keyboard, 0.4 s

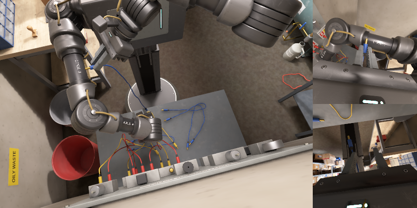R -128 903 271, -28 70 66, -92 0 -39, 45. L -195 459 291, -70 61 -37, -47 0 88, 10. Base. Camera 1078, -4 94 33, 100 4 0

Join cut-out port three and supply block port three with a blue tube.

L> x10
